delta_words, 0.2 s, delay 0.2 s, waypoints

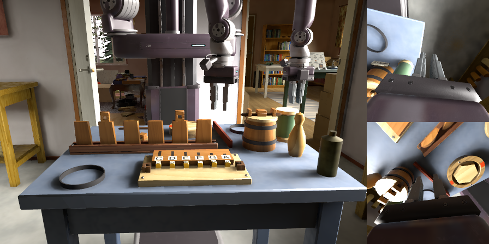R 114 175 786, 0 100 -1, -89 1 46, 28. L 416 189 941, 1 100 0, 100 -1 5, 16. Base. Camera 299, 0 28 96, 100 1 0

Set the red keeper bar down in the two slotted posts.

R right 22 down 30 away 46 ccw 32 L right 0
